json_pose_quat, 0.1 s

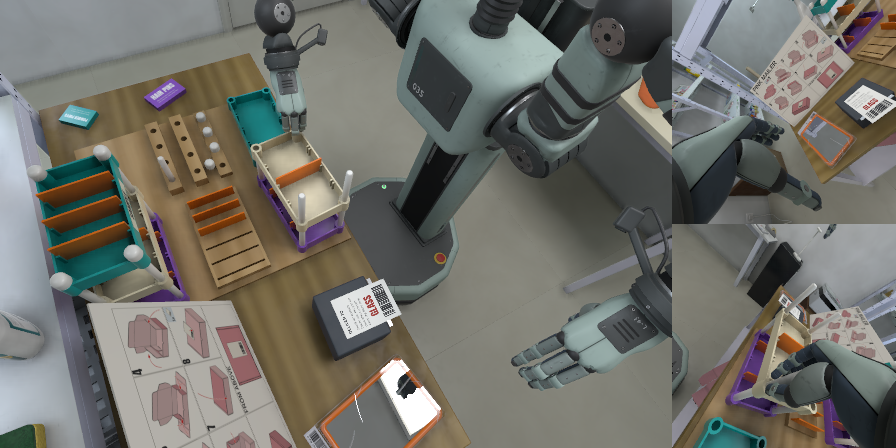R 374 -109 967, -5 2 -100, 35 94 0, 7, tips 13 28 105, 18 46 105, 3 48 104, -10 41 102. L 339 446 1119, 0 0 -100, -100 0 0, 81, tips 13 10 103, 18 -89 104, 3 -89 105, -11 -90 102. Base. Camera 631 345 1576, -30 -33 -90, -84 54 8
{"right": {"position": [0.374, -0.109, 0.967], "rotation": [0.025, -0.176, -0.984, -0.005], "gripper": 0.007, "thumb": [0.013, 0.028, 0.105], "index": [0.018, 0.046, 0.105], "middle": [0.003, 0.048, 0.104], "ring": [-0.010, 0.041, 0.102]}, "left": {"position": [0.339, 0.446, 1.119], "rotation": [0.000, 0.707, -0.707, 0.000], "gripper": 0.081, "thumb": [0.013, 0.010, 0.103], "index": [0.018, -0.089, 0.104], "middle": [0.003, -0.089, 0.105], "ring": [-0.011, -0.090, 0.102]}, "base": [0.000, 0.000, 0.000]}

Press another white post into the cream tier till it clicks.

{"right": {"position": [0.373, -0.111, 0.947], "rotation": [0.030, -0.177, -0.984, -0.001], "gripper": 0.008, "thumb": [0.013, 0.029, 0.105], "index": [0.018, 0.048, 0.106], "middle": [0.003, 0.049, 0.105], "ring": [-0.010, 0.043, 0.102]}, "left": {"position": [0.340, 0.447, 1.118], "rotation": [0.001, 0.707, -0.707, 0.000]}}
